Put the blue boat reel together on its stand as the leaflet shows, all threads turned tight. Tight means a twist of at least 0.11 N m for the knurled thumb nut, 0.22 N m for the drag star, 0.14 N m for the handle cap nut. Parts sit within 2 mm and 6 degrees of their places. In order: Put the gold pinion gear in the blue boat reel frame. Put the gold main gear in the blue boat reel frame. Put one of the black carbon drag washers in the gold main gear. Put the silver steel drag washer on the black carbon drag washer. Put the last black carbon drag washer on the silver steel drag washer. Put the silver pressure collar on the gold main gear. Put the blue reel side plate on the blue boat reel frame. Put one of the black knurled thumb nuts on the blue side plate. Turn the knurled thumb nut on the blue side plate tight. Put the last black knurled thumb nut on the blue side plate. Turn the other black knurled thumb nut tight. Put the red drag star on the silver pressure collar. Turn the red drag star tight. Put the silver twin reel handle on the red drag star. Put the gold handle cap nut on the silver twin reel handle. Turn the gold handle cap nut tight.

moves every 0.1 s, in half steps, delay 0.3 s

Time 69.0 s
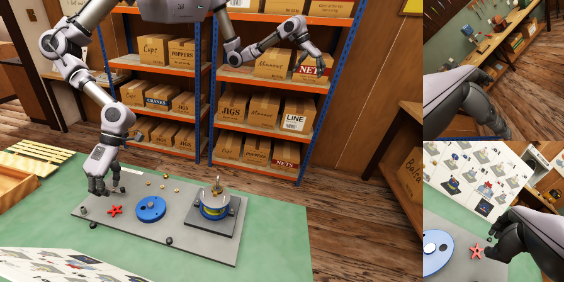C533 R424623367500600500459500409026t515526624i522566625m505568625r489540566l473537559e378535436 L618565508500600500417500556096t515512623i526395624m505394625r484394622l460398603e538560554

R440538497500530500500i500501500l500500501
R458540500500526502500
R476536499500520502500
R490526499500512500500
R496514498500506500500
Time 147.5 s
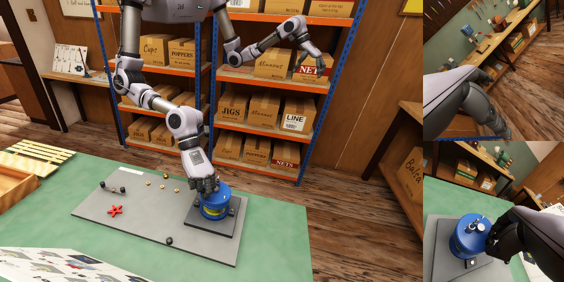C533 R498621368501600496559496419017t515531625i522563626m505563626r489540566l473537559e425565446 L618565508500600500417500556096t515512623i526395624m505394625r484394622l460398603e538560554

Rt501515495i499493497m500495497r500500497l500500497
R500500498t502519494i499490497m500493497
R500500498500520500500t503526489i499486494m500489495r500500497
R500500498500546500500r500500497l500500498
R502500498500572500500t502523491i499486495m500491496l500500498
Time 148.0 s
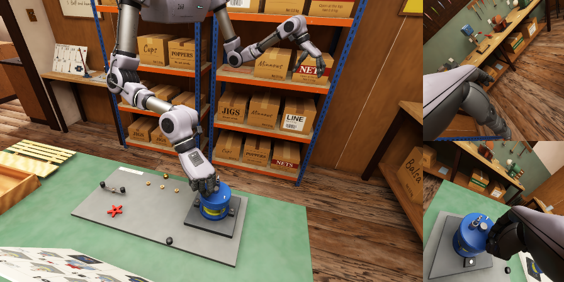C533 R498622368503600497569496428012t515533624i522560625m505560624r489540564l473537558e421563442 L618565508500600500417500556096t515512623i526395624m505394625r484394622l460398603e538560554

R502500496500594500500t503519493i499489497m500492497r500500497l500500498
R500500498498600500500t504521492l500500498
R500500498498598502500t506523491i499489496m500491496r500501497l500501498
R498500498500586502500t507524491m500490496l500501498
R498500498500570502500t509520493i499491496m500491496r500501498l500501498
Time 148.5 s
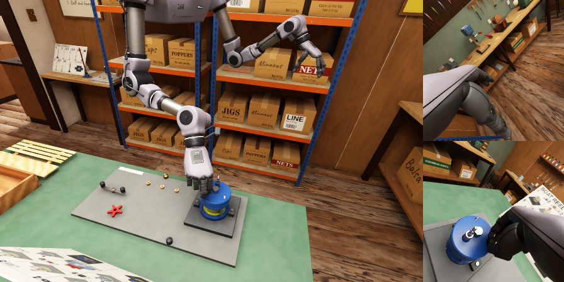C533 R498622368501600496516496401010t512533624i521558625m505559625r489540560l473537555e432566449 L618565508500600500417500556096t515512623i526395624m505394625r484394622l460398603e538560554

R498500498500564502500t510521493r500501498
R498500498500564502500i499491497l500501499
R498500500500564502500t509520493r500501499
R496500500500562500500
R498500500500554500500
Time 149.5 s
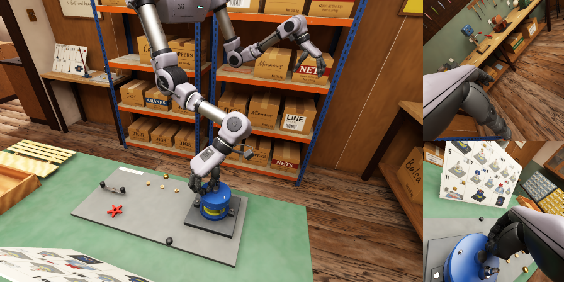C533 R499621367496600497413495451008t518535624i521556624m505560625r488543556l472540551e466560439 L618565508500600500417500556096t515512623i526395624m505394625r484394622l460398603e538560554

R496502506502502500500
R496504506502520500500t500517494m500489495
R496504506502544500500
R496504506502558500500
R496504506502560500500t500517494i500496499
R496504508502554500500
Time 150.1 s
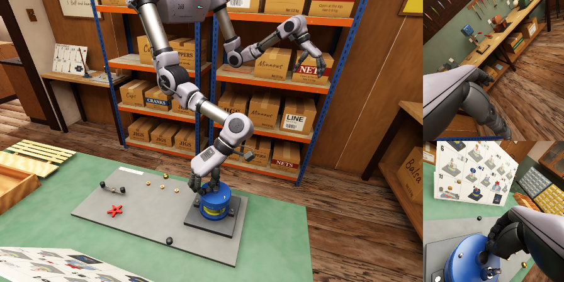C533 R499621366496600498409495459008t518535624i521556624m505560625r488543556l472540550e469559437 L618565508500600500417500556096t515512623i526395624m505394625r484394622l460398603e538560554

R497504510502544500500t500516494i500499500m500488494
R499504510502528498500t500515494i500501500
Rt501514495m500489495
hold
R500506508t501515494
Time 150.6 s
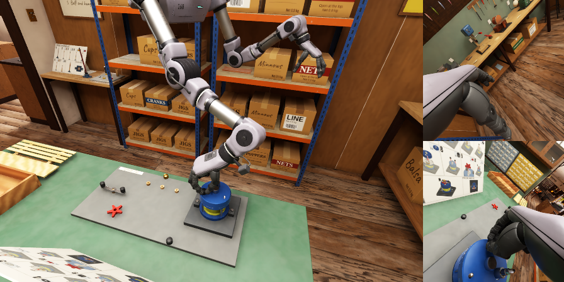C533 R498621366495600499400495508006t516536624i521553624m505561625r488543556l472540550e479549426 L618565508500600500417500556096t515512623i526395624m505394625r484394622l460398603e538560554

R500506508502500500500t501514495m500490495
Rt500506498m500496498
R500506508t500499500m500501500
Ri500501500
Rm500501500
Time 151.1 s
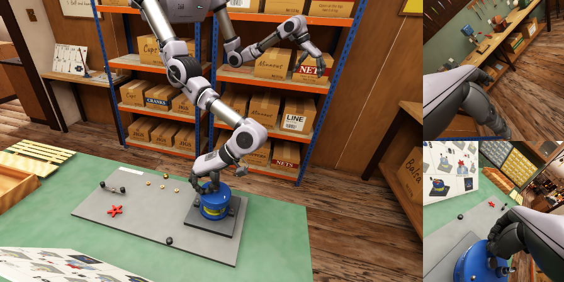C533 R498621366495600500401495512007t515536624i521554623m505561625r488543556l472540550e479548425 L618565508500600500417500556096t515512623i526395624m505394625r484394622l460398603e538560554

Rt500500499i500502500m500501500
Rt500499500i500504501m500502500
Rt500497500i501507501m500504500
Rt500497500m500502500
Ri500505500
Ri500501500
Ri500499500
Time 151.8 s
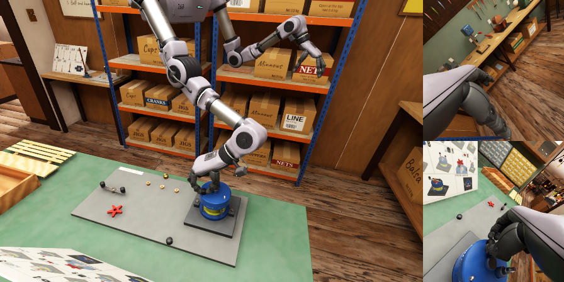C533 R498621367495600500401495513016t516531624i522559624m505565625r488543556l472540550e479548425 L618565508500600500417500556096t515512623i526395624m505394625r484394622l460398603e538560554

R500498500t499499500i500502501m500501500r500498504l500499503
R500482500t499497500i500505501m500503500r500499505l500499504
R500464498500496500500i501506501r500499505l500499506
R493466490500470500500t500497501r500499505l500499505
R481482481502438500500r500499505l500499504
R467498474502422500500i500501500r500499504l500499503
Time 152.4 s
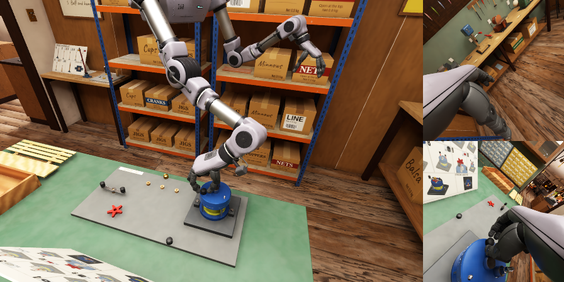C533 R498620367496600500401496512021t515528624i522563625m505566625r488541559l472539553e479549426 L618565508500600500417500556096t515512623i526395624m505394625r484394622l460398603e538560554

R460508464500416500500
R456516456498414500500
R455524453498414500500
R453530453498416500500
R453536453498416500500
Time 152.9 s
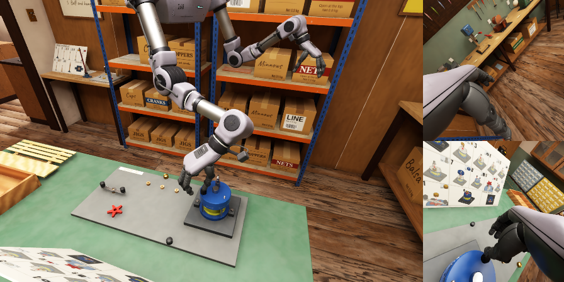C533 R492616361496600499409496459027t515525625i522567625m505568625r489540565l473538559e464559433 L618565508500600500417500556096t515512623i526395624m505394625r484394622l460398603e538560554

R454542455498416500500
R458548458500418498500
R464558464500420498500
R470562470500426498500
R481554483498446498500
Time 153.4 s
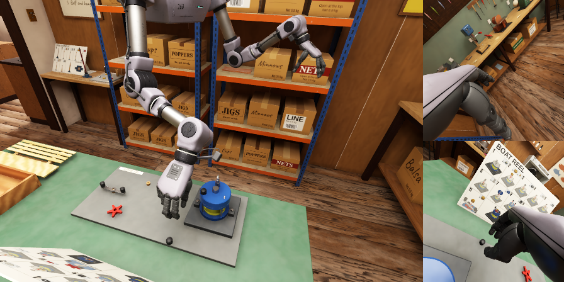C533 R480624348497600496464495407027t515525625i522568625m505568625r489540566l473538559e437563435 L618565508500600500417500556096t515512623i526395624m505394625r484394622l460398603e538560554

R490538491498468498500
R496524498500484498500
hold
hold
hold
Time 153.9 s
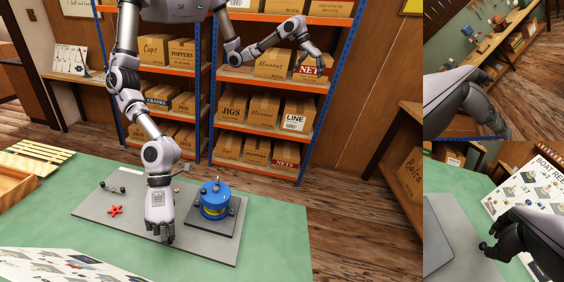C533 R474638342500600496521496402027t515525625i522568625m505568625r489540566l473538559e426560431 L618565508500600500417500556096t515512623i526395624m505394625r484394622l460398603e538560554

R500514500
R502528500
R502532500
R500528500
R500520500
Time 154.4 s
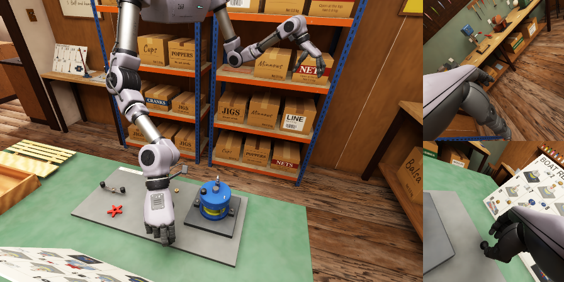C533 R473641342501600496523496403027t515525625i522568625m505568625r489540566l473538559e427560430 L618565508500600500417500556096t515512623i526395624m505394625r484394622l460398603e538560554

R500512500
hold
hold
hold
Rt500505499i500498500m500497500
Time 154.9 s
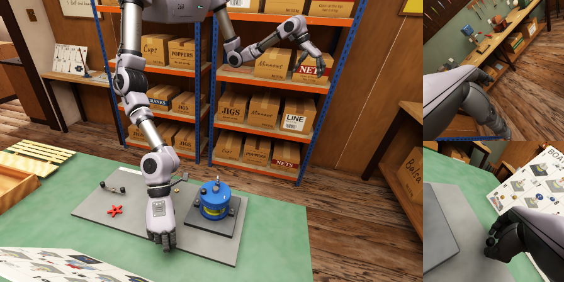C533 R474647342501600496523496403028t515525625i522568625m505568625r489540566l473538559e433561429 L618565508500600500417500556096t515512623i526395624m505394625r484394622l460398603e538560554

Rt500507499i499494500m500495500
Rt500507500i499491500m500495500
Ri500496500m500495500
Rt500507500i500496500m500495500
Rt500509499i500498500
R498504500498500500500t501508498i500499500m500499499
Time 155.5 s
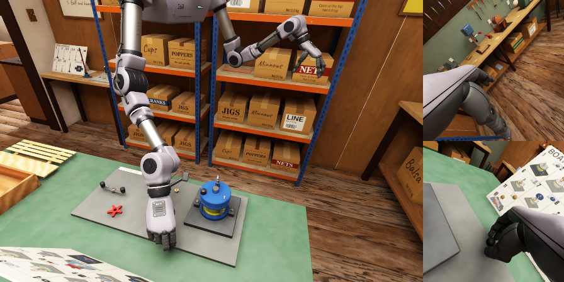C533 R474647342501600496523496403021t515526625i522561625m505563625r489540566l473538559e432561429 L618565508500600500417500556096t515512623i526395624m505394625r484394622l460398603e538560554

Rt501514497i500496499m500497499r500500499l500500499
Rt502520494i499493498m500494497r500500497l500500497
Rt502522493i499492497m500492497
Ri499492497r500500497
Rt502518494i499491497r500500497l500500498
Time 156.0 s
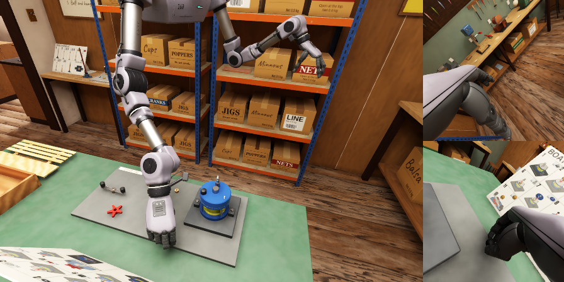C533 R474647342501600496523496403015t515529625i521559625m505559625r489540566l473538559e432561429 L618565508500600500417500556096t515512623i526395624m505394625r484394622l460398603e538560554

Rl500500498
Rr500500497l500500498
Rt502517495i499492497r500501497l500501498
hold
Rt502516495m500494497r500501498l500501498
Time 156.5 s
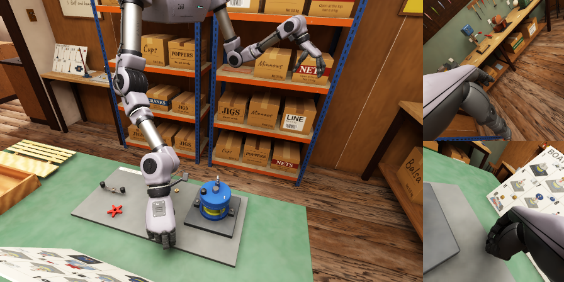C533 R474647342501600496523496403011t515532624i521558625m505558625r489540561l473538555e432561429 L618565508500600500417500556096t515512623i526395624m505394625r484394622l460398603e538560554

R500490500t502515496i499493498r500501498l500501498
R500468500500498500500m500495498
R500440500500484500500t501514496r500501499
R504416502500466500500t501513496r500501499l500501499
R515404511500448500500t501512497i499493498
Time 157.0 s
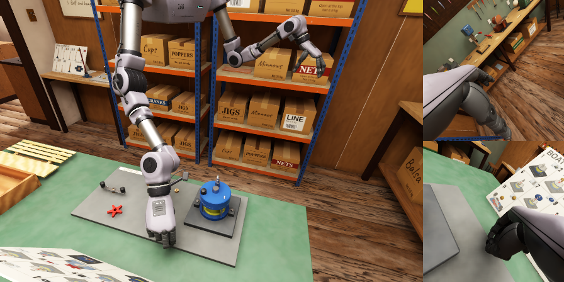C533 R474646342501600496523495403011t515532624i521558625m505558624r488542557l473539552e432561430 L618565508500600500417500556096t515512623i526395624m505394625r484394622l460398603e538560554

R527406520500434500500t501511497i500494498m500495498
R536414528502422500500t501510497
R544424533502414500500t501510497i500495498m500496498
R550436535502412500500t501509497
R552446537502414500500
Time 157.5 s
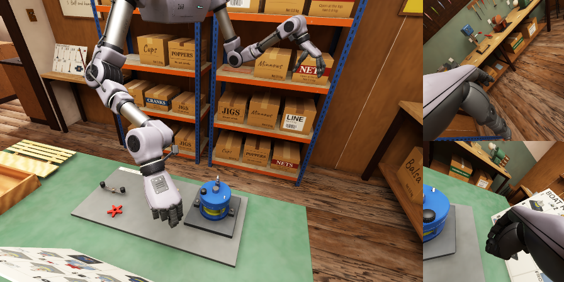C533 R478622345503600495562495422011t515532625i521558626m505558625r488543556l472540551e413555427 L618565508500600500417500556096t515512623i526395624m505394625r484394622l460398603e538560554

R552456537502414498500t501511497
R554464539504412498500t502513497i499493498m500495498
R554470539504412500500t502515495i499492497m500494497
R554478537502414500500
R550486535502414500500t501514496
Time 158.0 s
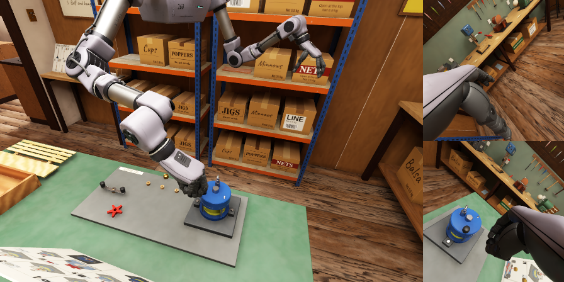C533 R491608355504600498599496491012t515532624i521558625m505558625r488543556l472540551e408545414 L618565508500600500417500556096t515512623i526395624m505394625r484394622l460398603e538560554

R548492533502414500500i499493497m500495498
R542498528502412500500t502516496i499492497m500494498
R535506522502414502500t502516495
R523506515502432502500
R512502509502468502500t502514495i499493497
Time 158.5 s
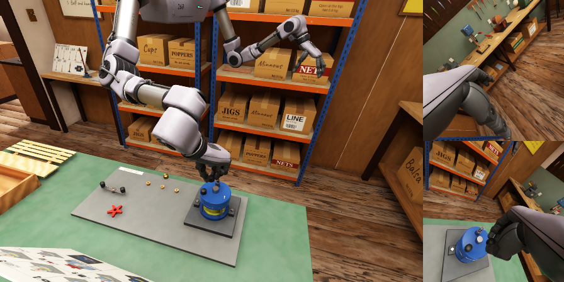C533 R504604365504600502576496565011t514532624i521558625m505558624r488543556l472540551e433548408 L618565508500600500417500556096t515512623i526395624m505394625r484394622l460398603e538560554

Rt502513496
R500500502t502512497i499493498
Rt502514496
Rt501515496i499492498 B504500500
B513499500
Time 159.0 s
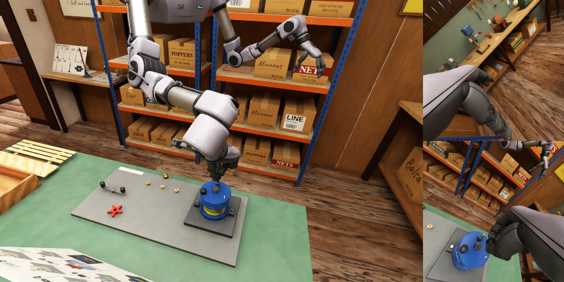C533 R508605367502600504546496589011t515532624i521558625m505558625r488543556l472540551e454546407 L618565508500600500417500556096t515512623i526395624m505394625r484394622l460398603e538560554

Rt501513496 B521499500
Rt501512496i499493497m500495497 B520499500
R500500498500498500500t501510497i500495498m500496498
hold
R496502504500500500500t502512497i500494498
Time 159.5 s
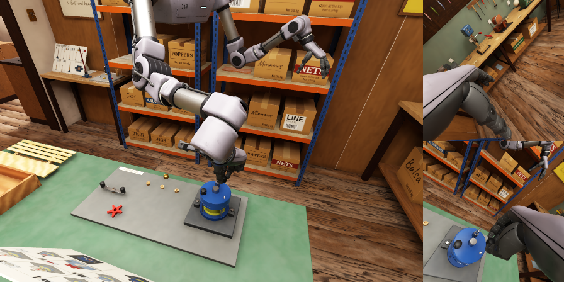C533 R513604364502600504546496589011t515532625i521558625m505558625r488543556l472540551e458546404 L623565504500600500417500556096t515512623i526395624m505394625r484394622l460398603e542560551

Rt502514496i499493497m500495497
hold
hold
Rt501515496i499492498m500494498
Rt502517495i499491497m500493498
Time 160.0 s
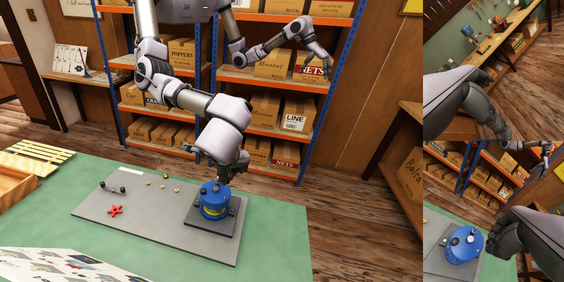C533 R514605363502600504545496589011t515532625i521558625m505558624r488543556l472540551e461546403 L624565504500600500417500556096t515512623i526395624m505394625r484394622l460398603e544560549

hold
Rt502515495i499491497m500493497
R500506500t501514496i499493497m500494497
R500520500t501513496
R500536500t501512497m500495498
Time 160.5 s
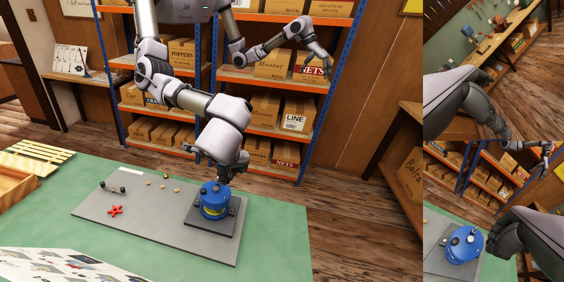C533 R514605363502600504545496589011t515532625i521558625m505558625r488543556l472540551e460546403 L624565504500600500417500556096t515512623i526395624m505394625r484394622l460398603e544560549

R500548500
R502550500
R502540500t502513496
R500528500
hold
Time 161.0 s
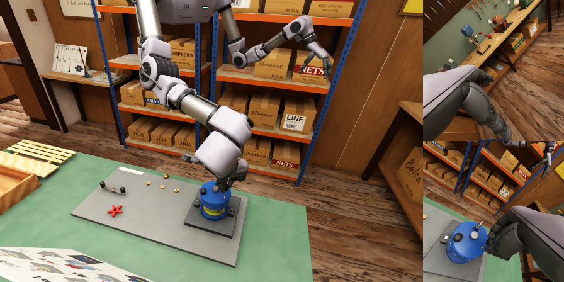C533 R514613363502600504545495589011t515531625i521558625m505558625r488543556l472540551e464545403 L624565504500600500417500556096t515512623i526395624m505394625r484394622l460398603e544560549

R500502500
hold
hold
R500502500
R498506500498500500500
R500508500
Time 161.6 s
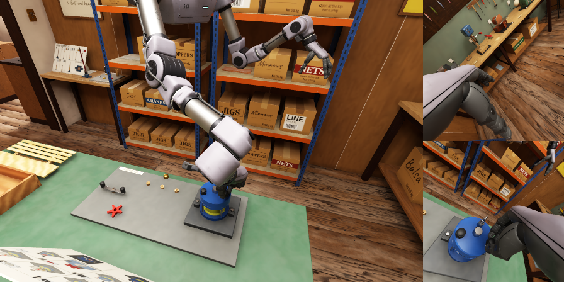C533 R514618363502600504545496589011t515532625i521558625m505558625r488543556l472540551e469543403 L624565504500600500417500556096t515512623i526395624m505394625r484394622l460398603e544560549

R500510500
R500510500
R500508500500504500500
R500506500500526500500
R500502500500552500500
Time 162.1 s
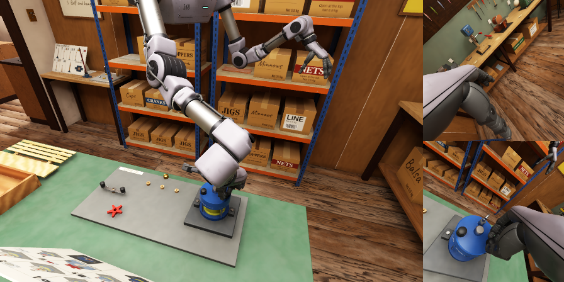C533 R514620363502600503545496589011t515532625i521558625m505558625r488543556l472540551e469543403 L624565504500600500417500556096t515512623i526395624m505394625r484394622l460398603e544560549

R500502500498578500500t501514496m500494497
R500502500498600498500
R500500502500608498500i499491497
R502500500500606496500t501515496m500493497
R502502500498602496500
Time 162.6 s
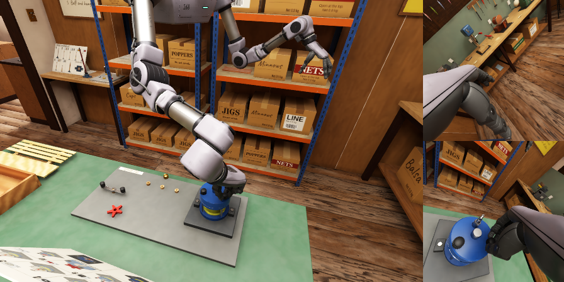C533 R514621363502600502574497568011t515532624i521558625m505558625r488543556l472540551e455550407 L624565504500600500417500556096t515512623i526395624m505394625r484394622l460398603e544560550

R502500500498600498500
R502500500498596498500
R502500500498594498500t502514496i499493498
R502500498498594500500t502513496m500494498
R502502498498598500500
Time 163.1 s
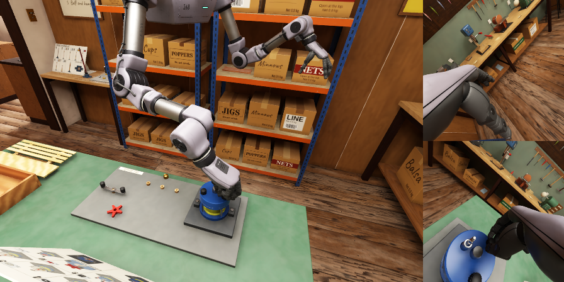C533 R515621363503600499595497468011t514532625i521558625m505558624r488543556l472540551e434560425 L624565504500600500417500556096t515512623i526395624m505394625r484394622l460398603e544560550

R502502498498602500500t501511497i500494498m500495498
R502502500498606502500
R500502500498610502500t501511497i500495498m500496498
R500502498498610502500t502510497
R500502498498608502500
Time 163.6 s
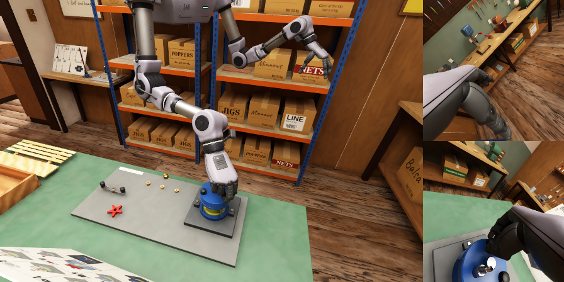C533 R515621362501600497532497405011t515531625i521558625m505558625r488543556l472540551e445566443 L624565504500600500417500556096t515512623i526395624m505394625r484394622l460398603e544560549

R500500498498610502500t502511497
R500500500500612502500t502514496i500495498m500495497
R500500500500608502500t502516496i499493498m500494497
R500500500500592502500m500493497
R498498500502572502500t503517495i499492497m500492497
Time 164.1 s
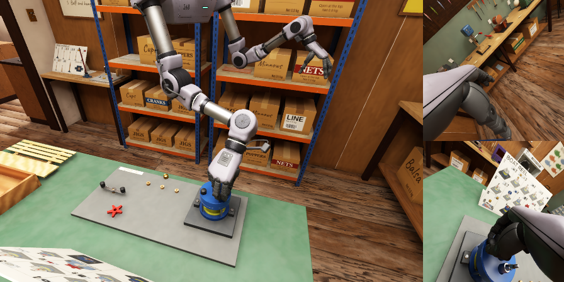C533 R514621362498600497436497424011t514531625i521557625m505558624r488543556l472540551e470562440 L624565504500600500417500556096t515512623i526395624m505394625r484394622l460398603e544560549

R498498500502542502500t503516495
Rt503514496m500493497
Rt503513496i499493498
Rt503512496i500494498m500494497
Rt502509498i500495499m500495498
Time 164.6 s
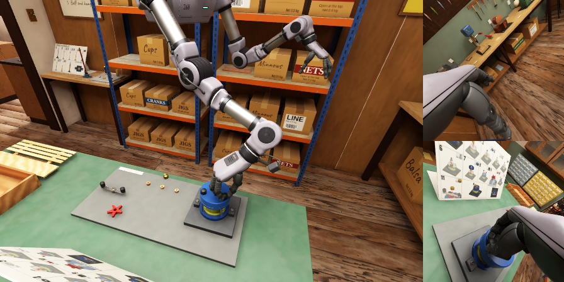C533 R514621362496600499403496477011t514532625i521557625m505558625r488543556l472540551e489549426 L624565504500600500417500556096t515512623i526395624m505394625r484394622l460398603e544560549

Rt500503499i500498499m500498499
R500500500t499500500i500500499m500501500
Ri500501500
Rt500499500i500501500m500501500
Ri500501500m500501500
Rt500497500i500503500m500503500
Rt500496500i500505500m500505500
Rt500497500m500504500
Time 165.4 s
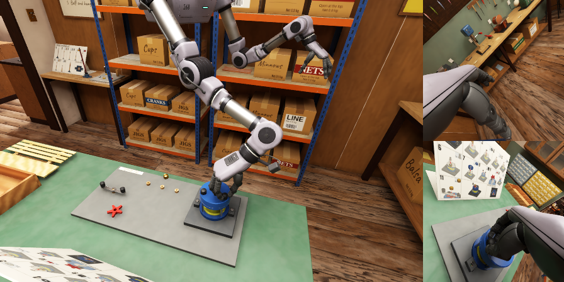C533 R514621362496600499403496477015t514529625i522559625m505560625r488543556l472540551e489549426 L624565504500600500417500556096t515512623i526395624m505394625r484394622l460398603e544560549

Rt501500499r500498505l500499504
R500500500500496500500i500502500m500501500r500497506l501497505
R502498502500472500500r500498508l501498506
R502496504498444500500t500501500r500499506l500499505
R500498504498418500500
R498498502500398500500r500500502l500500502
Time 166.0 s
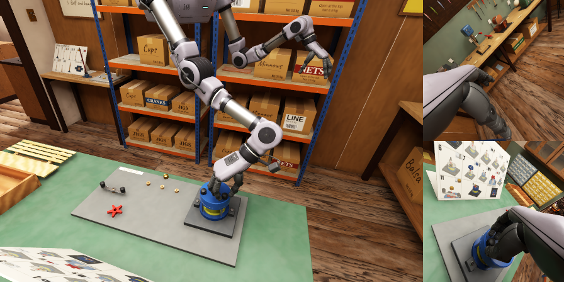C533 R514621362496600499403496476022t515527624i522564625m505564625r488542558l472540553e489549426 L624565504500600500417500556096t515512623i526395624m505394625r484394622l460398603e544560549

R498498502500388500500r500500501
R498498502498386500500
R498498500498388498500m500501500l500500501
R498498498500390498500
R498498498500390498500
